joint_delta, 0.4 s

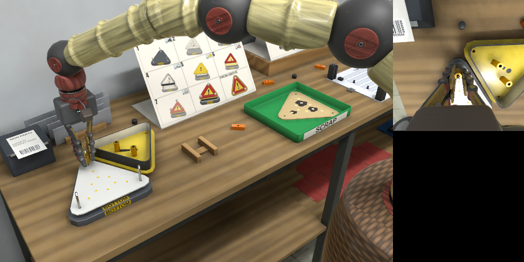R joints -30 57 20 39 0 64 31, 728 411 63, -1 0 -100, -2 -100 0, 13. Torso joints 231. Base. Camera -140 688 709, 67 -50 -55, -60 -80 -1

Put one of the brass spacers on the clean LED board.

R500506500497500497500517 B500500500
